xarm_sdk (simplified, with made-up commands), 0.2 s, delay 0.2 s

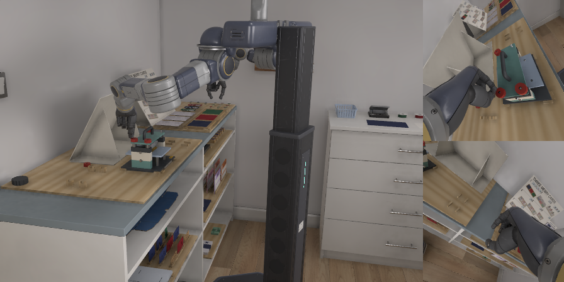R 389 -300 213, -1 -1 -100, 94 34 -1, 17, tips 15 25 124, 15 69 125, 6 43 74, -10 40 66, -22 39 60. L 413 272 139, 3 -1 -100, -61 79 -2, 0, tips 12 -52 117, 16 -56 125, 6 -45 63, -10 -43 56, -22 -42 51. Base. Camera -665 1453 569, 50 -82 -27, -85 -53 1
right.set_servo_cartesian([388.6, -299.6, 213.0, -179.4, 0.1, 110.0])
right.set_gripper_position(147)
right.move_thumb(14.8, 24.5, 124.0)
right.move_index(15.4, 69.0, 125.3)
right.move_middle(6.2, 43.3, 74.0)
right.move_ring(-9.9, 40.0, 66.2)
right.move_little(-21.5, 38.8, 59.6)
left.set_servo_cartesian([413.2, 271.7, 139.4, -178.9, 1.0, -142.3])
left.set_gripper_position(0)
left.move_thumb(11.7, -51.6, 117.0)
left.move_index(16.3, -56.4, 124.9)
left.move_middle(6.3, -45.1, 62.8)
left.move_ring(-10.1, -42.7, 55.9)
left.move_little(-21.8, -41.7, 51.0)
base.move(0.0, 0.0, 0.0)

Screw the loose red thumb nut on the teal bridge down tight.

right.set_servo_cartesian([387.2, -299.5, 213.4, -179.4, 0.2, 110.0])
right.set_gripper_position(145)
right.move_thumb(14.3, 24.3, 124.0)
right.move_index(15.4, 68.7, 125.2)
right.move_middle(6.6, 43.2, 74.1)
right.move_ring(-10.0, 40.0, 65.6)
right.move_little(-21.3, 38.7, 59.7)
left.set_servo_cartesian([411.8, 271.8, 140.1, -178.9, 1.0, -142.2])
left.move_thumb(17.3, -62.0, 111.7)
left.move_index(22.3, -26.8, 110.8)
left.move_middle(6.2, -45.2, 62.9)
left.move_ring(-10.3, -42.9, 55.5)
left.move_little(-21.5, -41.7, 51.0)
